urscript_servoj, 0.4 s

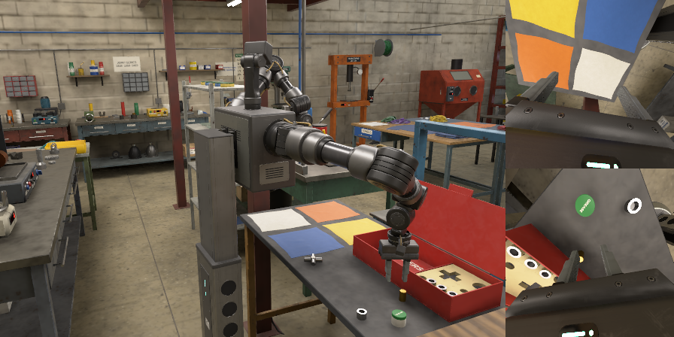R joints 81 84 -113 118 -61 -15 59, 302 -513 117, 0 0 -100, -88 48 0, 40. L joints 135 23 -146 130 -40 13 -91, 421 240 321, 0 0 -100, -100 6 0, 110. Torso joints 875. Base. Camera -575 -1353 773, 40 88 -25, 91 -42 -3
servoj([1.4062, 1.4608, -1.9718, 2.0556, -1.0696, -0.2677, 1.0307]) # right
rq_move(163) # right
servoj([2.3533, 0.4035, -2.5469, 2.2699, -0.6944, 0.2199, -1.5947]) # left
rq_move(0) # left
set_torso([0.875])
set_base([0.000, 0.000, 0.0000])

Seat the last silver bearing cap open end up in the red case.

servoj([1.2806, 1.5820, -2.0295, 2.1878, -0.9235, -0.3980, 0.9698]) # right
set_base([0.000, 0.000, 0.0001])
